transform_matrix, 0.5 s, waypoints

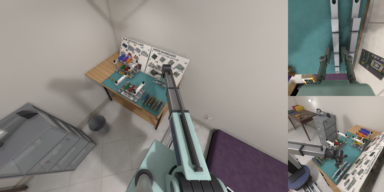R 708 430 29, 0 0 -100, 100 0 0, 30. Base. Camera 15 210 826, 47 32 -82, 56 -83 0
matrix: 0.002 1.000 0.003 0.708 1.000 -0.002 -0.002 0.430 -0.002 0.003 -1.000 0.029; gripper: 0.030
base: 0.000 0.000 0.000

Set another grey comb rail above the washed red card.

matrix: 0.002 1.000 0.003 0.708 1.000 -0.002 -0.002 0.430 -0.002 0.003 -1.000 0.028; gripper: 0.003
